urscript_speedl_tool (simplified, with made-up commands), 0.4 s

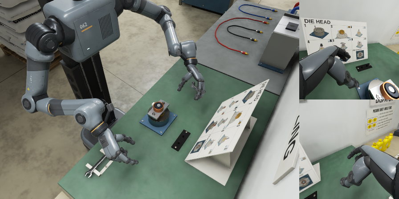R -84 735 373, 71 70 7, 11 -1 -99, 46, tips 17 4 122, 27 89 124, 6 44 75, -13 40 66. L 167 759 696, -41 74 -53, -78 2 63, 81, tips 16 2 124, 28 -95 125, 6 -96 125, -13 -40 67. Base. Camera 918, -2 76 65, 100 3 0

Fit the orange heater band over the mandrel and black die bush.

right: speedl(in_tool([0.000, 0.000, 0.000, 0.00, 0.00, 0.00]), a=5)
right: rq_move(134)
right: set_thumb([0.000, 0.000, 0.000])
right: set_index([0.000, 0.000, 0.000])
right: set_middle([0.000, 0.000, 0.000])
right: set_ring([0.000, 0.000, 0.000])
left: speedl(in_tool([-0.045, -0.031, -0.121, 0.45, 0.02, -0.50]), a=5)
left: rq_move(42)
left: set_thumb([0.000, 0.000, 0.000])
left: set_index([0.000, 0.000, 0.000])
left: set_middle([0.000, 0.000, 0.000])
left: set_ring([0.000, 0.000, 0.000])
set_base([0.000, 0.000, 0.000])
